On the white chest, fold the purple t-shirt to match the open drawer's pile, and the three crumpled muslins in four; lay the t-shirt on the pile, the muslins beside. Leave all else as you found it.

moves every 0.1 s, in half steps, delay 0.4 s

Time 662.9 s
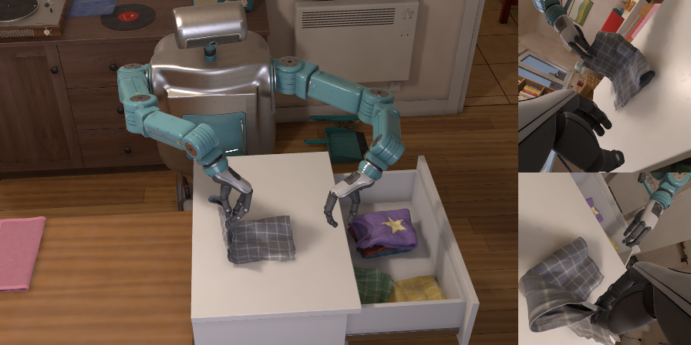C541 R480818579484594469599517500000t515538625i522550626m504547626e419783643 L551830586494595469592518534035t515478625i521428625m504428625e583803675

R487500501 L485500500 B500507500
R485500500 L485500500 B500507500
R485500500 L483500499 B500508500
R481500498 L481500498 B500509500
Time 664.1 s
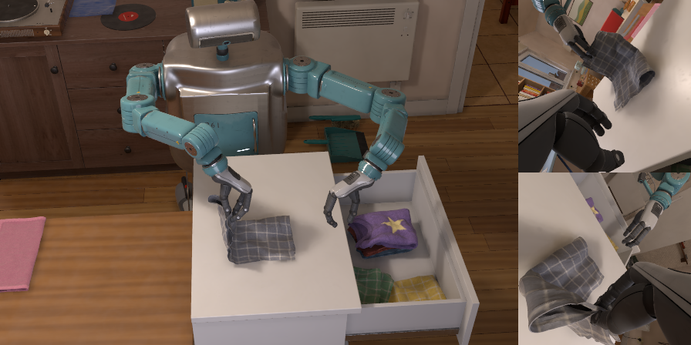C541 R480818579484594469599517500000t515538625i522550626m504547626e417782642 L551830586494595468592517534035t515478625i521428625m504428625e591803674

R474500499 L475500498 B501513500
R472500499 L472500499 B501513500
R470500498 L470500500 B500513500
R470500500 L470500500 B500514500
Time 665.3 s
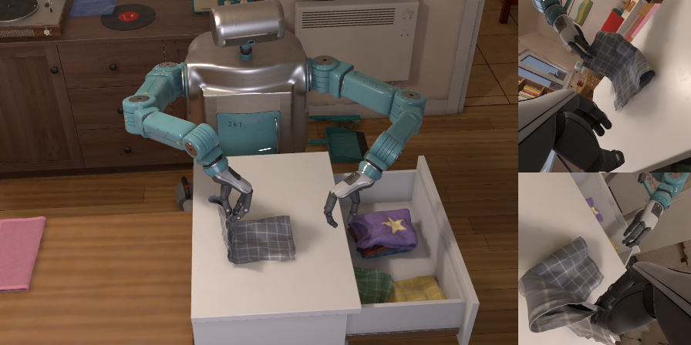C541 R480818579484594469599517500000t515538625i522550626m504547626e418783642 L551830585494595469592517534035t515478625i521428625m504428625e605802670

R465498500 L463500499e490490489 B500517500
R466500498 L466500498 B500517500
R466500498 L466500498 B500517500
R464500497 L463498499 B500517500
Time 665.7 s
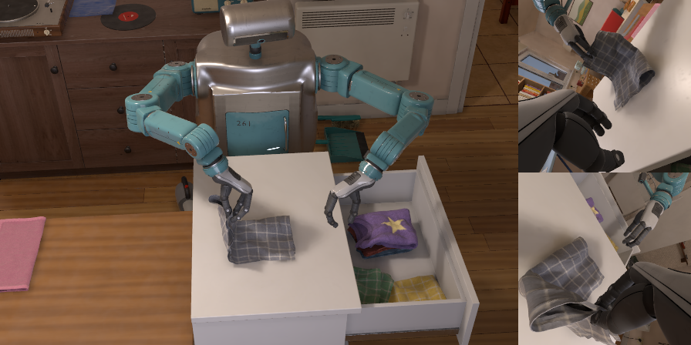C541 R480819579484594469599517500000t515538625i522550626m504547626e420783644 L551830585494595469592517534035t515478625i521428625m504428625e610801668

R463500499 L462500501 B500517499
R463500499 L465500500 B501517500
R463500499e479494508 L463500499 B501517500
R464500497 L464500497 B500518500
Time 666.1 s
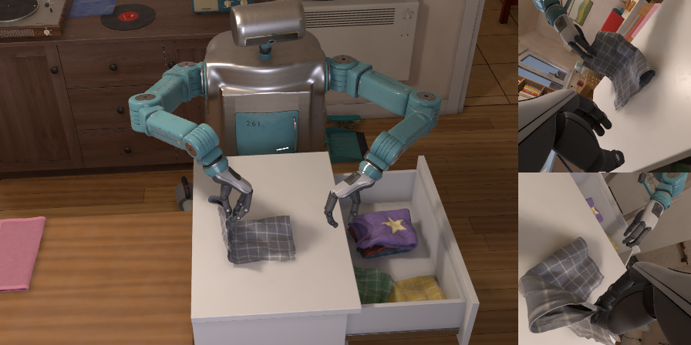C541 R480818579484594469599517500000t515538625i522550626m504547626e422784645 L551830585494595469592517534035t515478625i521428625m504428625e615800666

R463498499 L463500499 B500518500
R464500502 L465500500 B500518500
R464502497 L464500497 B500517500
R464502497 L464500497 B500517500
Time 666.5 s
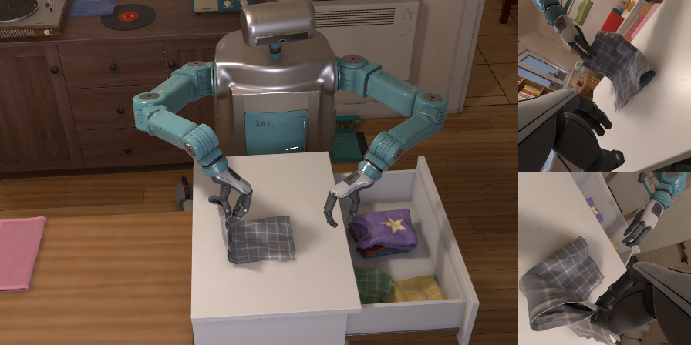C541 R480818579484594469599517500000t515538625i522550626m504547626e424784647 L551830585494595469592517534035t515478625i521428625m504428625e619799663

R463500499 L463500499 B500517500
R465500500 L463500499 B500517500
R465500500 L463500499 B500517500
R463500499 L466500498e478490486 B500517500
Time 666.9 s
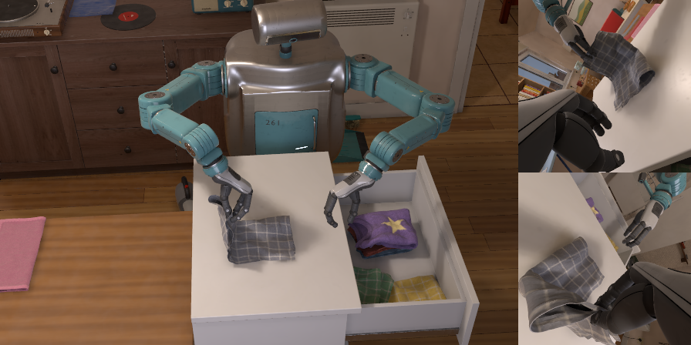C541 R480819579484594469599517500000t515538625i522550626m504547626e428784649 L551830585494595469592517534035t515478625i521428625m504428625e623799660

R464500497 L466500498 B500517500
R466500498 L465500500 B500517500
R466500498 L465500500 B500517500
R466500498 L466500498 B500517500
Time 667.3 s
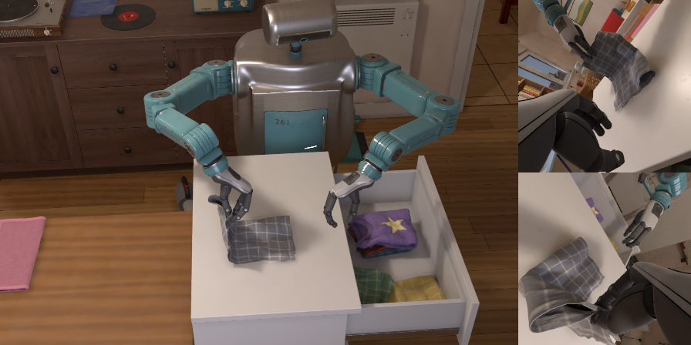C541 R480818579484594469599517500000t515538625i522550626m504547626e431786651 L551830585494595469592517534035t515478625i521428625m504428625e626798658

R465500500 L468500499 B501516500
R468500499e491492505 L468500499 B501516500
R468500499e491492505 L466500498 B500515500
R468498499 L468500499 B500515500
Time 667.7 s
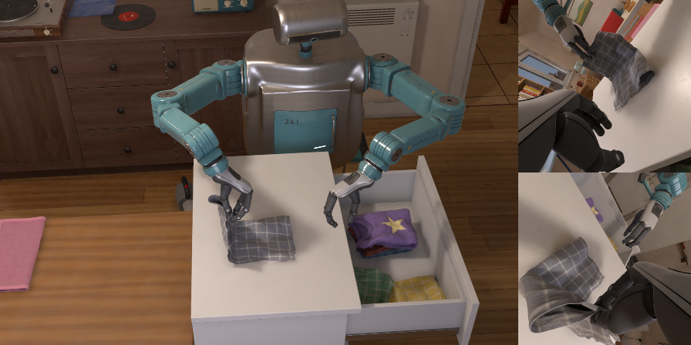C541 R480818579484594469599517500000t515538625i522550626m504547626e436786653 L551830586494595469592517534035t515478625i521428625m504428625e629797655

R469502501 L470500500 B500515500
R470502498 L470500498 B500515500
R470500498 L470500500 B500514500
R470498500 L471498500 B500514500
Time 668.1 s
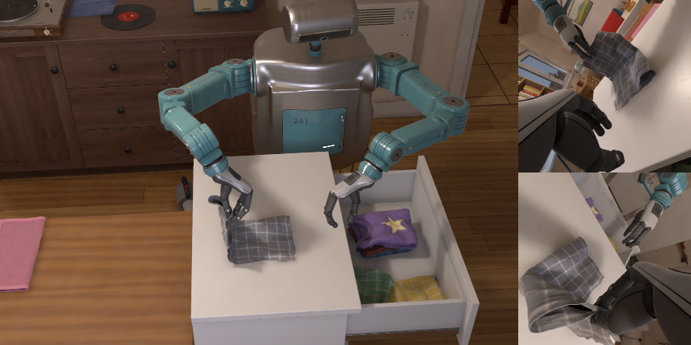C541 R480818579484594469599517500000t515538625i522550626m504547626e440786654 L551830585494595469592517534035t515478625i521428625m504428625e631796653

R472500499 L471500500 B500514500
R475500498 L474500499 B500513500
R474500499 L474500499 B500512500
R471500500 L472500499 B500512500
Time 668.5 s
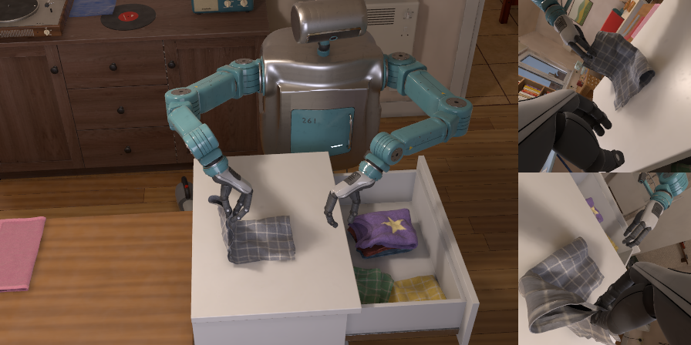C541 R480818579484594469599517500000t515538625i522550626m504547626e445787656 L551830585494595469592517534035t515478625i521428625m504428625e632796651

R474500499 L474500499e479492493 B500512499
R478500499 L478500499e479490493 B500512500
R478498499 L478500499 B500511500
R478498499 L478498499 B500510500
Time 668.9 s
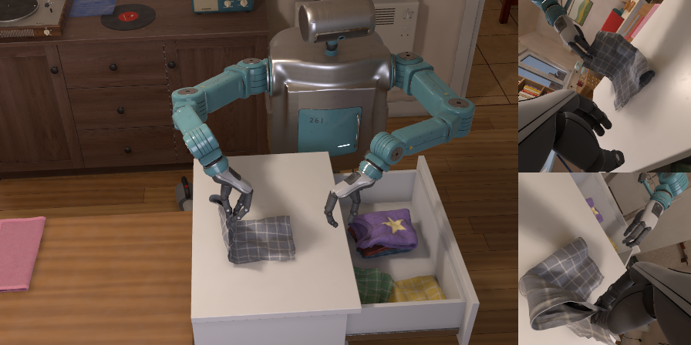C541 R480818579484594469599517500000t515538625i522550626m504547626e449787657 L551830586494595469592517534035t515478625i521428625m504428625e634795650

R478500499 L478500499 B500510500
R481502498 L481500498 B500509500
R485500500 L483500499 B500509500
R483500499 L482500501 B500508500
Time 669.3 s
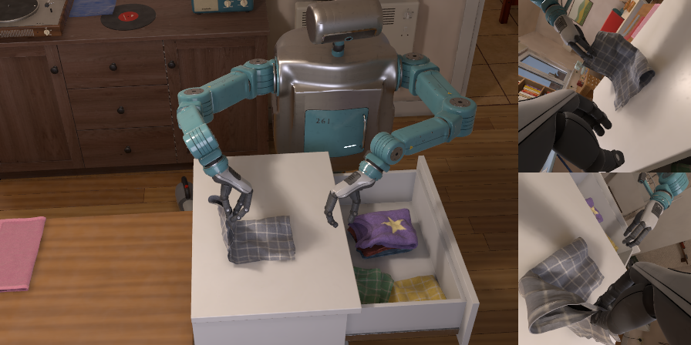C541 R480818579484594469599517500000t515538625i522550626m504547626e454788657 L551830585494595469592517534035t515478625i521428625m504428625e635794649

R483500499 L485500500 B500507500
R486500498 L486500498 B500507500
R487500501 L486500498 B500507500
R489500500 L489500500 B500506500
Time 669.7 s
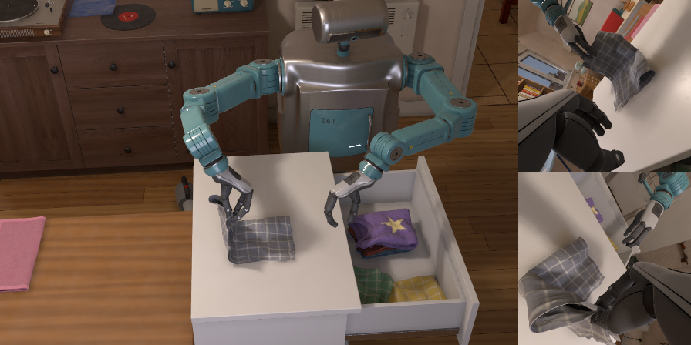C541 R481818579484594469599517500000t515538625i522550626m504547626e457788658 L551830585494595469592517534035t515478625i521428625m504428625e635794649

R489500500 L489500500 B500505500
R489500500 L489500500 B501505500
R491500500 L491500500 B501504500
R494500499 L494500499 B500503500
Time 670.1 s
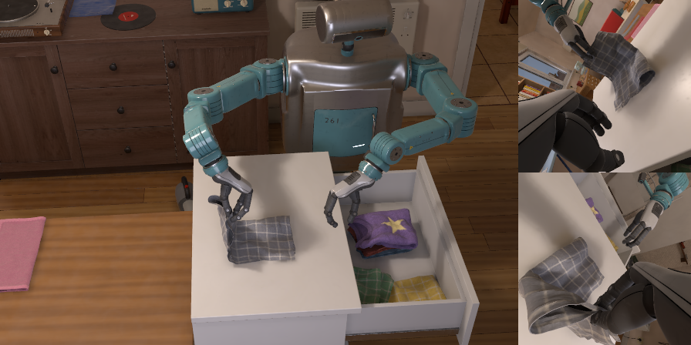C541 R481818579484594469599517500000t515538625i522550626m504547626e461788658 L551830585494595469592517534035t515478625i521428625m504428625e635794648

R494500499 L494500499 B499503500
L493500501
R498500499 B500502500
hold
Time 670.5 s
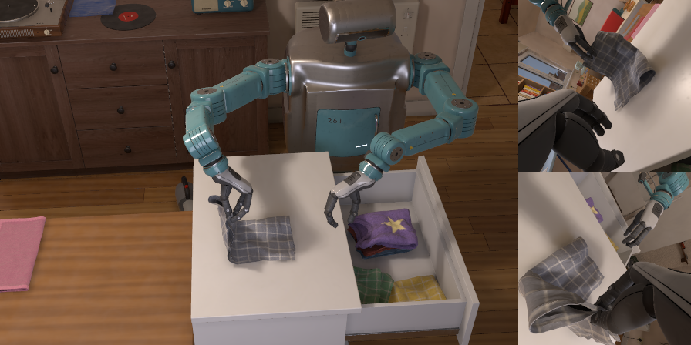C541 R481818579484594469599517500000t515538625i522550626m504547626e463788658 L551830585494595469592517534035t515478625i521428625m504428625e636794648

R498500499
hold
hold
hold
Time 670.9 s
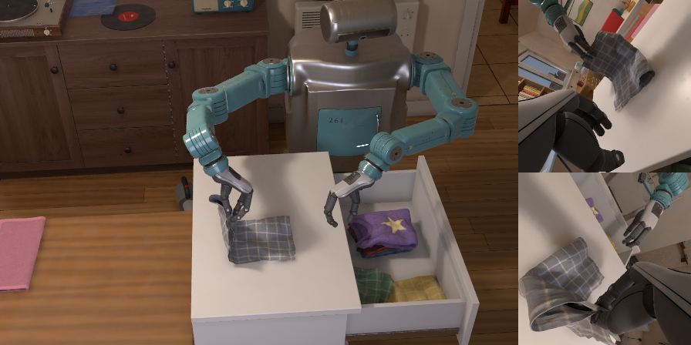C541 R480818579484594469599517500000t515538625i522550626m504547626e464788658 L551830585494595468592517534035t515478625i521428625m504428625e636794648

R500500500 L500500500
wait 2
R509500500500500504500 L504500500499502502500t500502500i500499500m500498500
R522502501500500509500 L509498500498504505500t500507500i500493500m500493500
R534504502500500515500 L515498500496504509500m500493500
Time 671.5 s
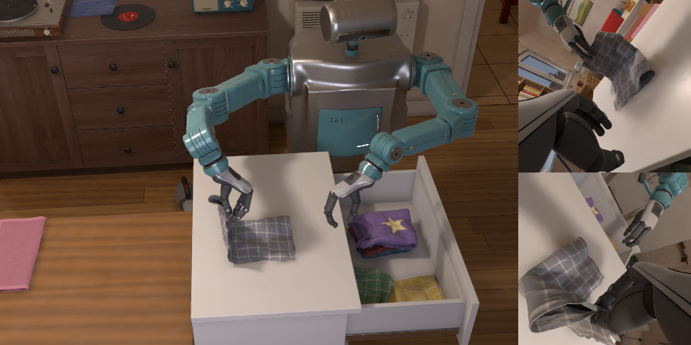C541 R480818579484594469599517500000t515538625i522550626m504547626e464788658 L551830585494595468592517534035t515478625i521428625m504428625e636794648

R540506503501500518500 L517498501496506514500
R543508502500500520500 L517500501496508514500
R543512502500500520500 L518500499494506513500
R542514503500500520500 L519500502494506513500
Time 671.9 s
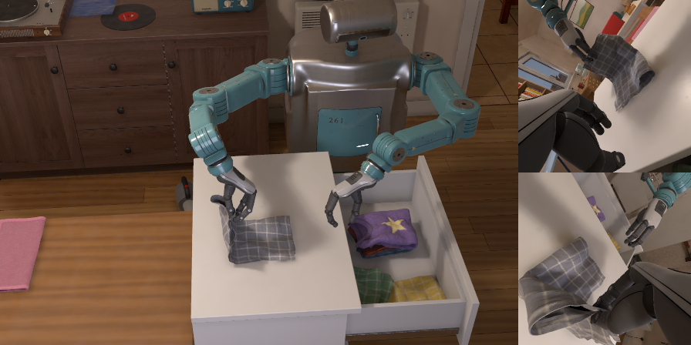C541 R483819579480593469598521500000t515538625i522550626m504547626e464788658 L552829586491594468593520532043t515482625i521424625m504424626e637795648

R540514503500498520500 L519500502496508514500
R540516503500498520500 L518500499495508515500
R540518503500500520500t501511497 L518502499495506515500
R538522504501500522500e528488486 L517502501495506515500
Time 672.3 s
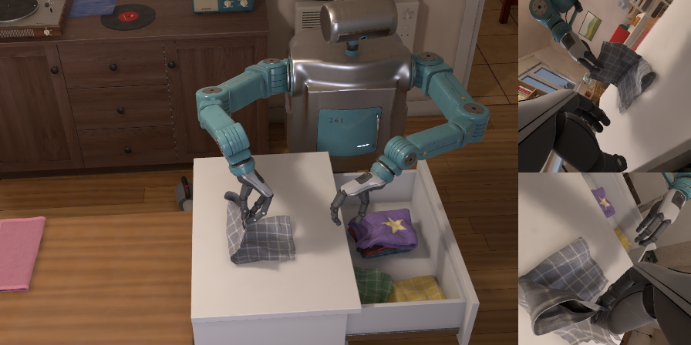C541 R490820580468590469594533500000t515538625i522550626m504547626e466787657 L555829585482592465592529528049t515485625i521421625m504421626e644799649

R538524504501500522500 L517502501496506514500
R536526503499500522500 L518504499496506514500
R534530502500500520500 L518504499497506516500
R532532501500500520500 L520506500496506520500
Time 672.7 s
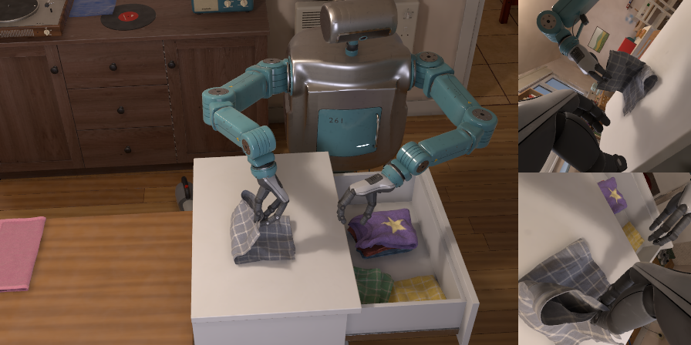C541 R498823580455584469588547500000t515538625i522550626m504548626e470786654 L559829585470588463589539522049t515485625i521421625m504421626e651805651

R532532501500500520500 L520508500495508522500
R527534503500500520500 L522508499497508523500
R521538503499500517500 L522510499497508523500
R512540503499500513500 L522510499496508524500
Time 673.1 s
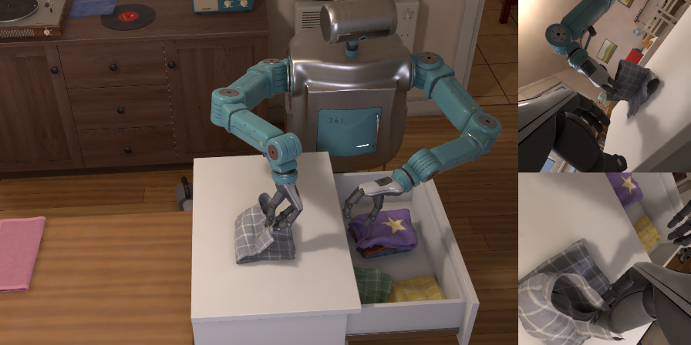C541 R506829581441575469579562500000t515538625i522550626m504548626e477785651 L562829586458582462585551516049t515485625i521421625m504421626e655812653

R505540502500500509500 L525510498496508524500
R502532501 L521508498496508518500
R500524500501500503500 L515506500498506514500
R500514500
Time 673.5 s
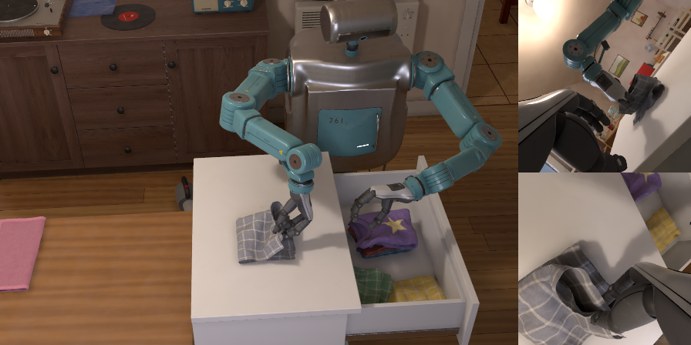C541 R511837581432566469570572500000t515538625i522550626m504548626e483786648 L566831586443573463576565510049t515485625i521421625m504421626e658824656

hold
hold
L500500500
hold
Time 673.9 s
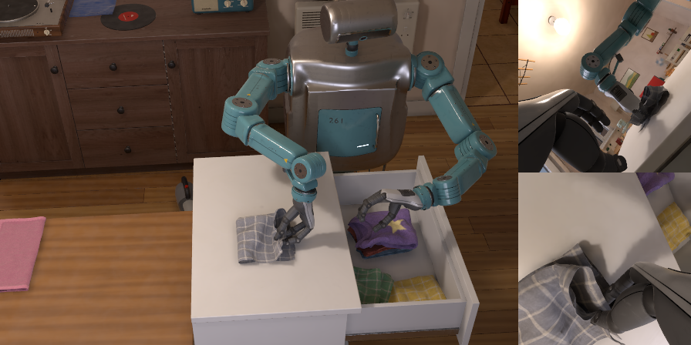C541 R511843582429564469567574500000t515538625i522550626m504548626e485790647 L570832585432564464567574505049t515485625i521421625m504421626e656833659

R499498502t501508497i499496498m500499499
R499496502500498500500t500498499i500506500m500509500
R498494499500496500500t500488499i500517501m500518500
R498494499500496500500t500484500i500519500m500523501
R499494502500496500500t500486500i500518500m500516500
R499496502500496500500i500509499
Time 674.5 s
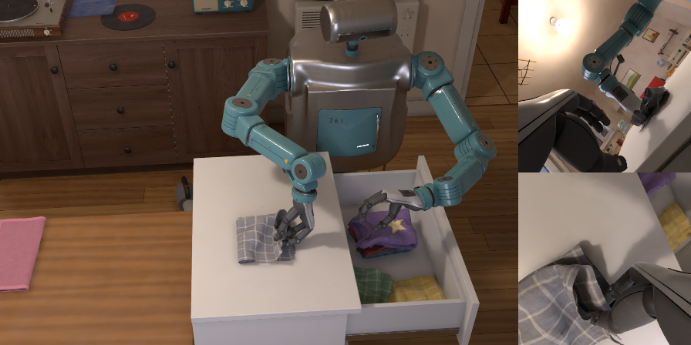C541 R511843582429564469567574500000t515538625i521550626m504548626e485790647 L570832585432564464567574505049t515485625i521421625m504421626e656834660

R500496500500496500500
R498494499500496500500
R497494501
R499494502500496500500
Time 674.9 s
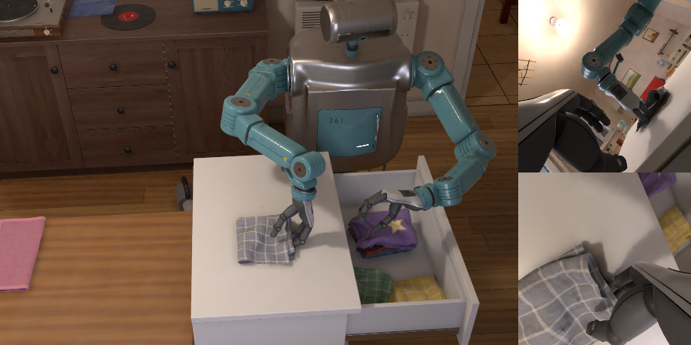C541 R511842582430564467567574503032t515523624i521570626m504571626e484789647 L570832585432564464567574505049t515485625i521421625m504421626e656834660

hold
R500498500
hold
hold
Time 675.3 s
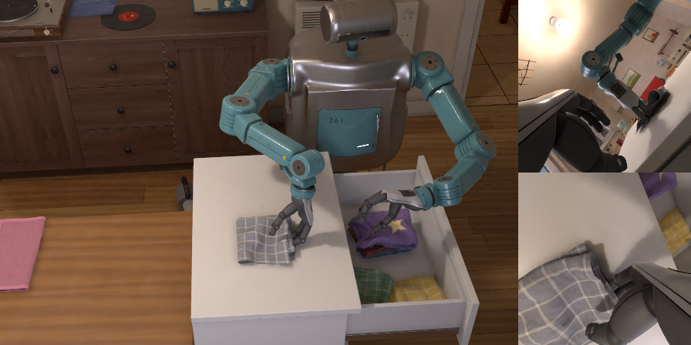C541 R511841582431564465567574504035t515522624i521572625m504572625e483789648 L570832585432564464567574505049t515485625i521421625m504421626e656834660

R509500500499500497500
R517500501500500496500e507494499
R528496501501500492500
R532492501501502487500
R534484502503504479500
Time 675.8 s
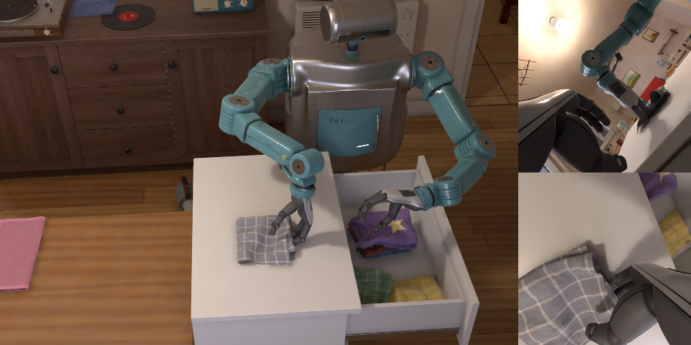C541 R511840582432564464567574505035t515522624i521572625m504572625e483789648 L570832585432564464567574505049t515485625i521421625m504421626e656834660

R528478501505506474500
R511472500505506469500
R494472499506504468500
R480474500506504468500
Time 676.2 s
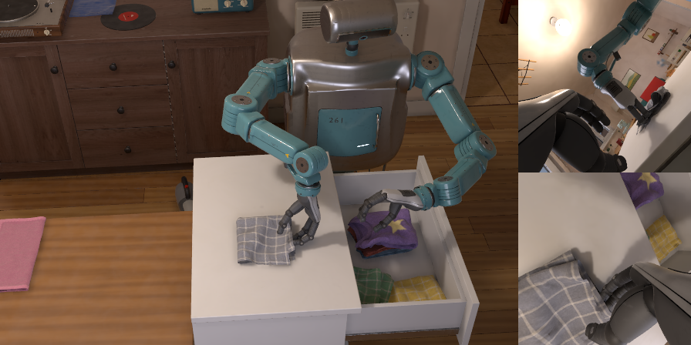C541 R516839582435568465571570505035t515522624i521572625m504572625e484788647 L570832585432564464567574505049t515485625i521421625m504421626e656834660

R474476499506504468500
R472482499506504468500
R471490500508504468500
R467500501508502466500
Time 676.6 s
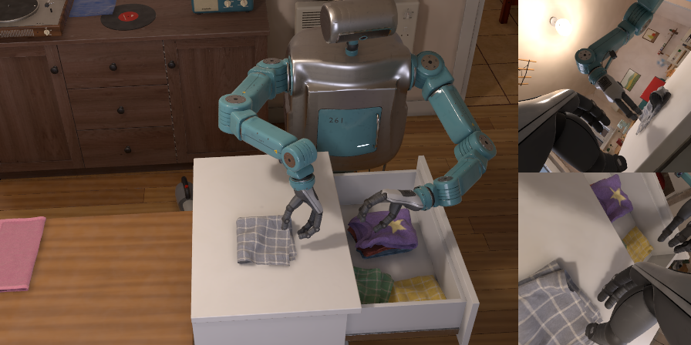C541 R519834582452583470586551504035t515522624i521572625m504572625e481788648 L570832585432564464567574505049t515485625i521421625m504421626e656834660

R462504501508502466500e467518514
R456508500508502468500
R456510500507502470500
R462514503507500475500
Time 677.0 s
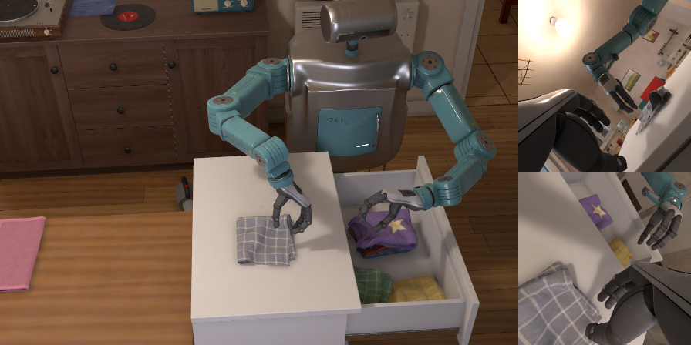C541 R515831583470592475595532503035t515522624i521572625m504572625e474791651 L570832585432564464567574505049t515485625i521421625m504421626e656834660

R471512502504500480500
R484506502
hold
hold
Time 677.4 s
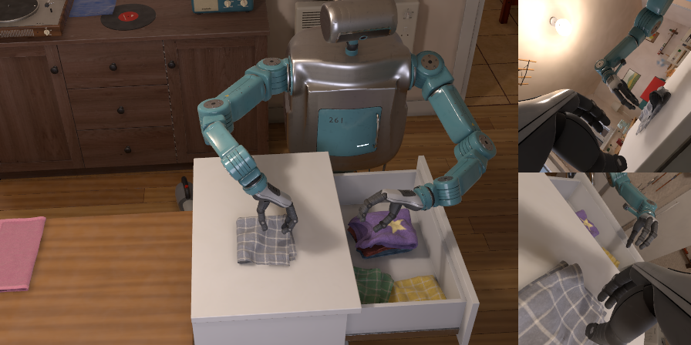C541 R507833583492598480600509503035t515522624i521572625m504572625e467796654 L570832585432564464567574505049t515485625i521421625m504421626e656834660

R501500498
hold
hold
R501494507502500501500
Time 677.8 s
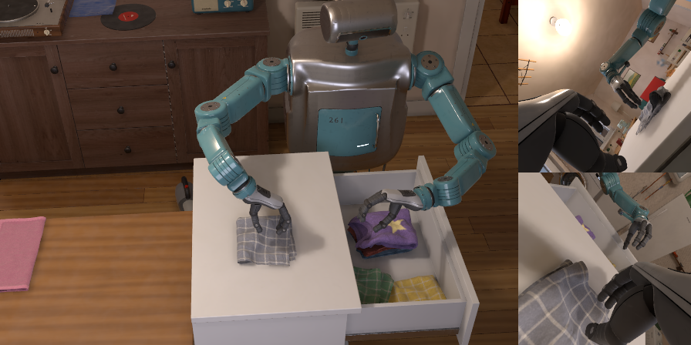C541 R504834583501598482600500504035t515522624i521572625m504572625e465798655 L570832585432564464567574505049t515485625i521421625m504421626e656834660

R500488515503500499500
R499484522504500500500
R500484529504500500500
R501488531504500500500
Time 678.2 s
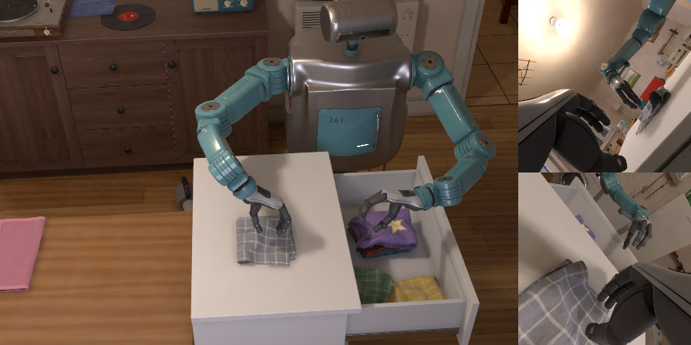C541 R504834583500598483600500504035t515522624i521572625m504572625e466798655 L570832585432564464567574505049t515485625i521421625m504421626e656834660

R499492532506500501500
R498498534506500501500
R498504534507500499500
R498512534509500500500
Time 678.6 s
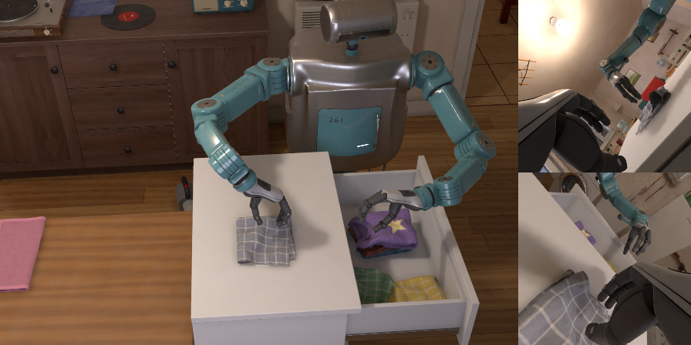C541 R504831588500599485600500504035t515522624i521572625m504572625e463797657 L570832585432564464567574505049t515485625i521421625m504421626e656834660

R498516530509500500500e483500514
R500520520
R500522509
R501526503
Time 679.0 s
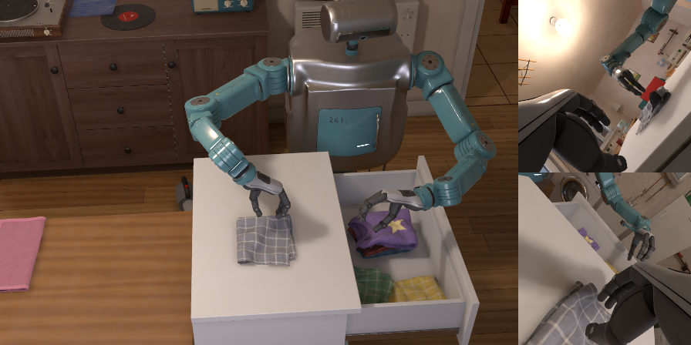C541 R503831596501599490600500503035t515522624i521572625m504572625e458798661 L570832585432564464567574505049t515485625i521421625m504421626e656834660

R499532502
R499536502
R499538502
R500534500
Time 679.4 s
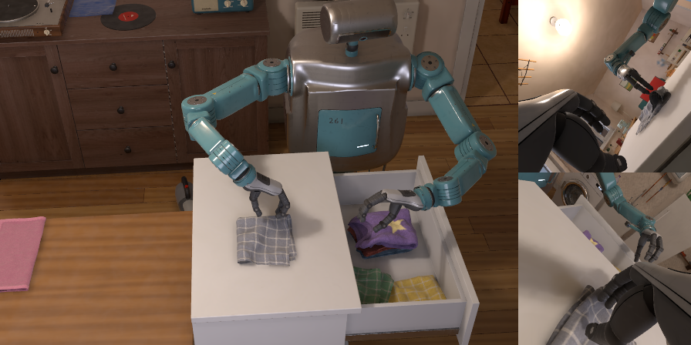C541 R503836599501600493600500503035t515522624i521572625m504572625e455799663 L570832585432564464567574505049t515485625i521421625m504421626e656834660

R500526500
R500514500
hold
hold
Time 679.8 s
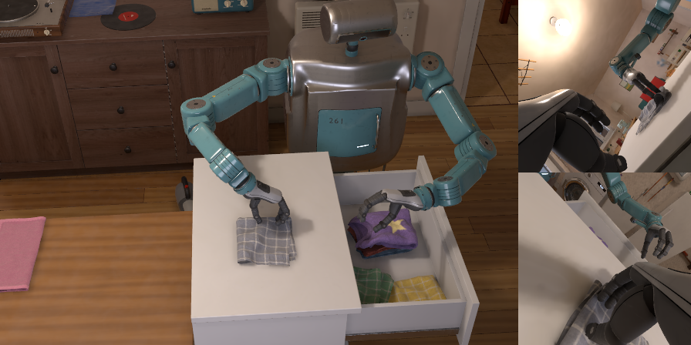C541 R503843600501600493600500503035t515522624i521572625m504572625e454802664 L570832585432564464567574505049t515485625i521421625m504421626e656834660

R509502500
R519502502
R530502502
R537502501502498501500
R541502501
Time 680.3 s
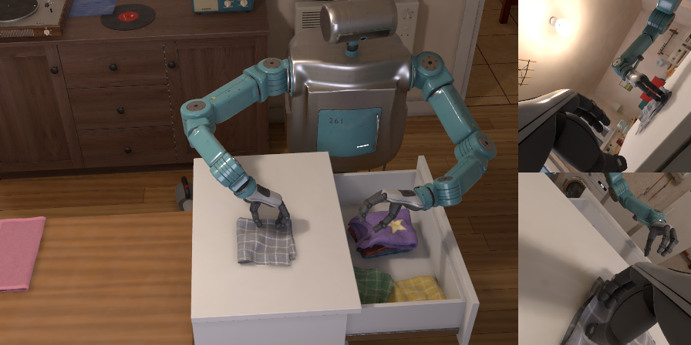C541 R503846600501600493600500503035t515522624i521572625m504572625e454804664 L570832585432564464567574505049t515485625i521421625m504421626e656834660

R541500501
R541500501i499500500e513492490
R541500501
R542500503
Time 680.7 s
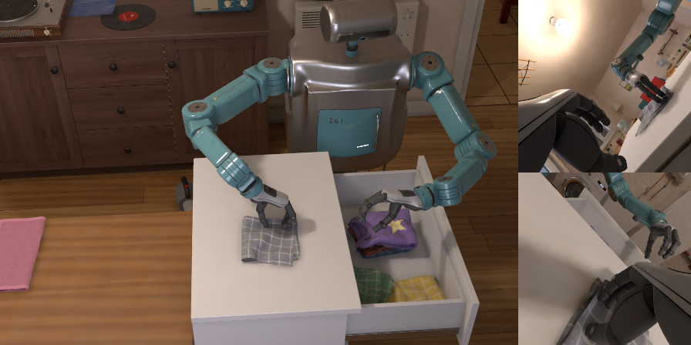C541 R509846600500600493600500504035t515522624i521572625m504572625e456804663 L570832585432564464567574505049t515485625i521421625m504421626e656834660

R542502503500498500500
R541500501i501500500
R541500501
R541500501
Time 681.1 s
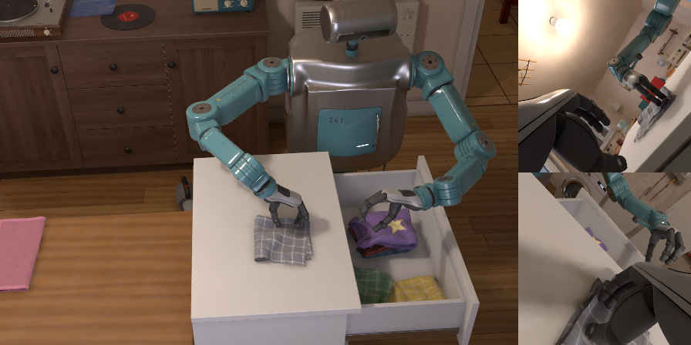C541 R517846600500600493600500504035t515522624i521572625m504572625e459803660 L570832585432564464567574505049t515485625i521421625m504421626e656833660

R541500501500498500500i500501501
R541500501
R541500501
R540500503e518494488
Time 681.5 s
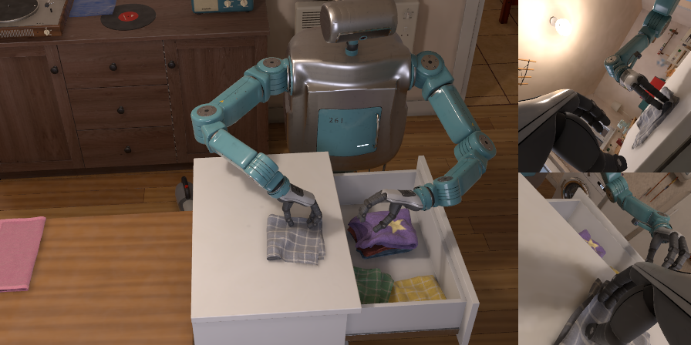C541 R526846601500600494600500505035t515522624i521571625m504572625e462803657 L570832585432564464567574505049t515485625i521421625m504421626e656834660

R540502503498498499500e518492488
R543500502i500501500
R541500501
R532502501
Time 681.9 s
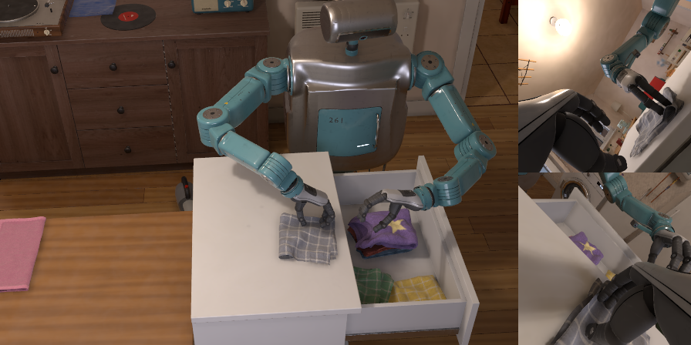C541 R534846601500600494600500506035t515522624i521572626m504572625e467803654 L570832585432564464567574505049t515485625i521421625m504421626e656834660

R523502502
R513500501
Ri500501499
hold
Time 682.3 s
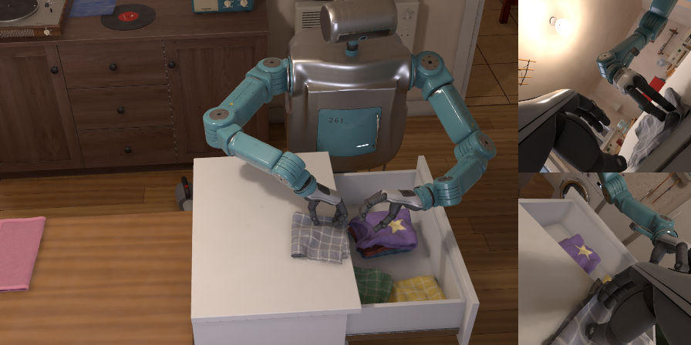C541 R544846601500600493600500507035t515522624i521572626m504572625e471802651 L570832585432564464567574505049t515485625i521421625m504421626e656834660

hold
hold
R501500498500496500500i500500501
R501500498500492500500i500499501
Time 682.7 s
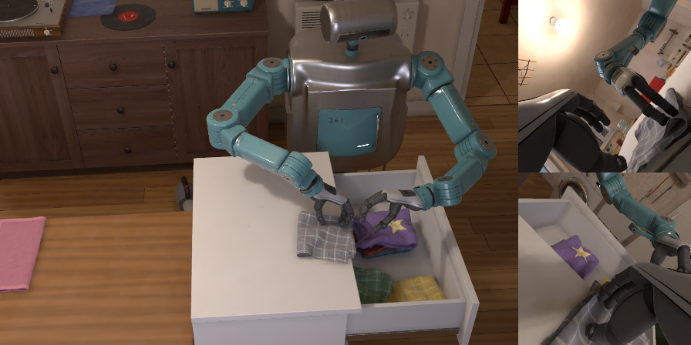C541 R547846601500600493600500507035t515522624i521572625m504572625e473802650 L570832585432564464567574505049t515485625i521421625m504421626e656834660

R503500499500490500500
R503500497500488500500
R503500497500486500500
R502502496500486500500
R501500498500488500500
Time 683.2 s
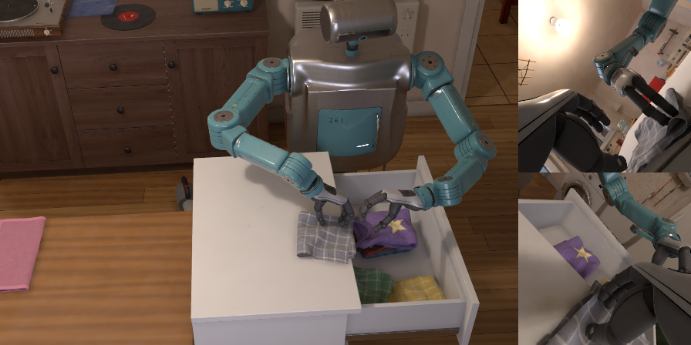C541 R547846601501600493599500510035t515522624i521572626m504572625e474802650 L570832585432564464567574505049t515485625i521421625m504421626e656834660

R501500498500492500500
R501500498500496500500i500501500
hold
hold
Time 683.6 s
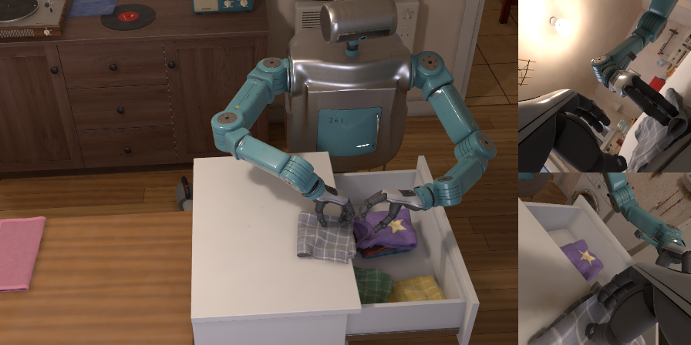C541 R547846601501600493598500519035t515522624i521571626m504572625e477803649 L570832585432564464567574505049t515485625i521421625m504421626e656834660

R500490500 L500504500499500502500
R500476500 L497508501498500504500
R497462501499502502500 L493514501499500506500
R493454501498504504500 L491518500
R482450501496506505500e486466507 L489520500e495508502
